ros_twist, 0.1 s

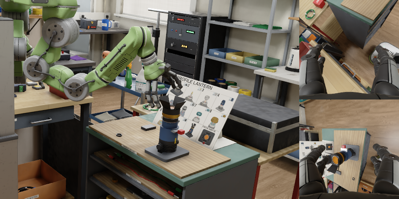R 379 -485 325, 45 -21 -87, -89 -10 -44, 118, tips 18 -67 146, 18 67 146, -18 67 146, -18 -66 147. L 339 348 201, 52 -37 -77, -76 -62 -22, 126, tips 18 74 147, 18 -74 147, -18 -74 147, -18 74 147. Base. Camera -702 -1547 744, 66 70 -28, 74 -66 8

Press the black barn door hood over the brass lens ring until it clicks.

right_twist: {linear: {x: -0.005, y: 0.000, z: -0.001}, angular: {x: 0.00, y: 0.00, z: 0.00}}
right_gripper: {position: 0.118}
right_thumb: {thumb_x: 0.000, thumb_y: 0.000, thumb_z: 0.000}
right_index: {index_x: 0.000, index_y: 0.000, index_z: 0.000}
right_middle: {middle_x: 0.000, middle_y: 0.000, middle_z: 0.000}
right_ring: {ring_x: 0.000, ring_y: 0.000, ring_z: 0.000}
left_twist: {linear: {x: 0.000, y: 0.000, z: 0.000}, angular: {x: 0.00, y: 0.00, z: 0.00}}
left_gripper: {position: 0.126}
left_thumb: {thumb_x: 0.000, thumb_y: 0.000, thumb_z: 0.000}
left_index: {index_x: 0.000, index_y: 0.000, index_z: 0.000}
left_middle: {middle_x: 0.000, middle_y: 0.000, middle_z: 0.000}
left_ring: {ring_x: 0.000, ring_y: 0.000, ring_z: 0.000}
cmd_vel: {linear: {x: 0.000, y: 0.000}, angular: {z: 0.00}}
